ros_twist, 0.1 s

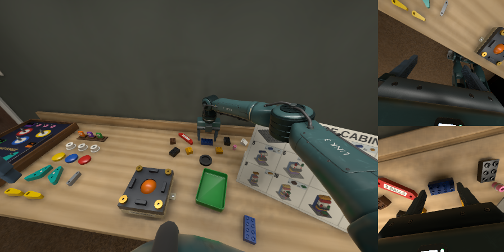R 613 -177 887, 0 0 -100, -23 -97 0, 75. L 321 399 1102, 1 -1 -100, 0 -100 1, 110. Base. Camera 116 -12 1349, 80 -11 -59, -14 -99 0

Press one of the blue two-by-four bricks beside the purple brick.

right_twist: {linear: {x: 0.000, y: -0.005, z: -0.051}, angular: {x: 0.00, y: 0.00, z: 0.00}}
right_gripper: {position: 0.075}
left_twist: {linear: {x: 0.000, y: 0.000, z: 0.000}, angular: {x: 0.00, y: 0.00, z: 0.00}}
left_gripper: {position: 0.110}
cmd_vel: {linear: {x: 0.000, y: 0.000}, angular: {z: 0.00}}
